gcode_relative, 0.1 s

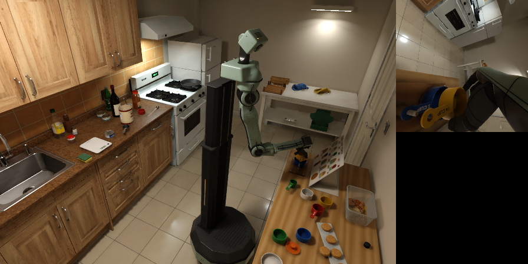R 360 471 983, 30 46 -84, -84 55 0, 52, tips 20 6 149, 20 101 150, 8 54 76, -13 51 68. Base. Camera 721 -1224 2085, -55 66 -52, 76 65 1

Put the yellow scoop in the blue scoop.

G91 G1 X0.1 Y0.6 Z-1.9 A-0.2 B-0.2 C0.3 S37.1
